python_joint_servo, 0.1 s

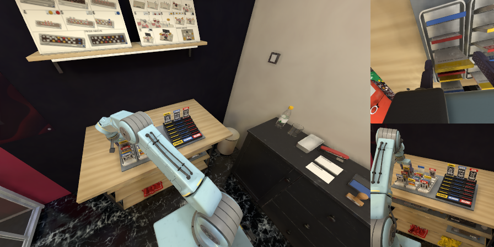R joints -23 59 7 63 -30 59 19, 687 296 102, 17 -1 -98, 0 -100 1, 72. Torso joints 584. Base. Camera 15 146 740, 67 -35 -65, -46 -89 0
arm.servo_j([-0.407, 1.038, 0.123, 1.093, -0.523, 1.024, 0.334])
arm.gripper.move(0.072)
torso.move(0.584)
base.move(0.000, 0.000, 0.000)

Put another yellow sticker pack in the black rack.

arm.servo_j([-0.403, 1.035, 0.123, 1.100, -0.522, 1.018, 0.333])
arm.gripper.move(0.056)
